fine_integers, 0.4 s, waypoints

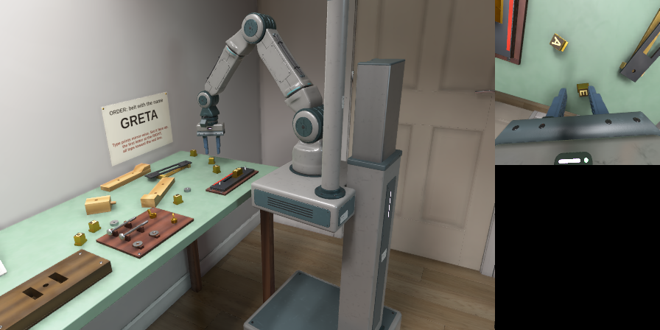R 535 8 64, 0 -1 -100, 84 54 -1, 39. Base. Camera -496 1050 545, 59 -73 -35, -79 -62 -4
53465,809,6365,15115,27541,-120,3851,0,0,0

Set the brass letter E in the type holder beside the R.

55298,138,6198,14588,27824,-131,3851,18,0,1
